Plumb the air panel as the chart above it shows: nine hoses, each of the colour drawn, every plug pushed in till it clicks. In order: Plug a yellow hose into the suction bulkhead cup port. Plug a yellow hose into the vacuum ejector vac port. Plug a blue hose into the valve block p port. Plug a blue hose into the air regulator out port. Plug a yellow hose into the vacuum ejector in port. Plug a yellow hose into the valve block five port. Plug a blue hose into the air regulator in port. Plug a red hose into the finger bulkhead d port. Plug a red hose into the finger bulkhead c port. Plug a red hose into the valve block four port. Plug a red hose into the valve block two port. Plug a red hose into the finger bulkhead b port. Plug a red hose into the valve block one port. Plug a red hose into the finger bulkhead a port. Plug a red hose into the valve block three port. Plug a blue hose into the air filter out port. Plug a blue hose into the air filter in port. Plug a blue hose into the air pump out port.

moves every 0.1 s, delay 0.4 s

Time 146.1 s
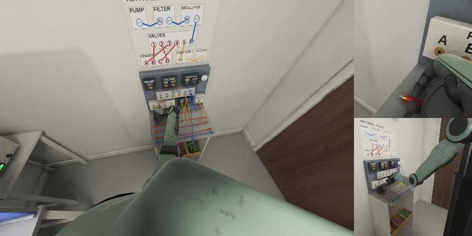C551 R454706404458589482462500592000t523542628i525566630m508552585r487548576e490643302 E435552

Rt502512494i502489494r500501497
R500499500t502511495i502490494m500501498r500501497
Rt501506497i501494497m500501498
Rm500502498r500501498
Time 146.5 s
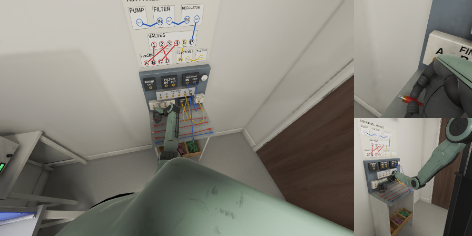C551 R455697401458589483462500593000t522542628i525566631m508552579r487549571e490647298 E435552

R500500500r500502499
hold
R502490499499501502500
R506466496498504506500
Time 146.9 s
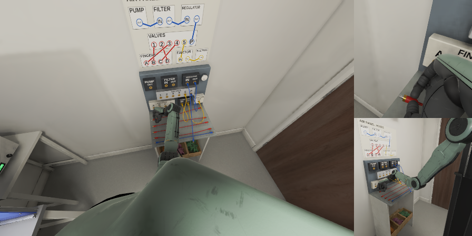C551 R455696400458589483462500592000t522542628i525566631m508553576r487550568e490646298 E435552

R509446494497506510500
R510439492496506512500t502508497i502493496
R511438492496507512500t502510496i502491495
R510439493496507512500t502511495i502490494
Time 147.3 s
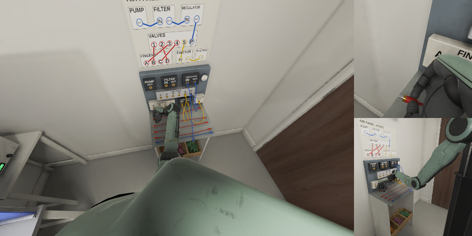C551 R456693400456588482463500593000t522542628i525566631m508554575r487552567e491647297 E435552

R510439493496506513500t502513494i502488493
R511438493497507513500t502514493i502487492
R511438493497508512500t503515492i502486491
R512439493498508511500
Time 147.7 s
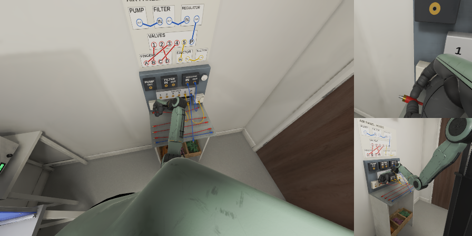C551 R459666397440578485474499597000t523542628i525566631m508554575r487552567e495648295 E435552

R512439494500509511500
R513439496501510510500
R514440496501511510500
R514442495502513509500
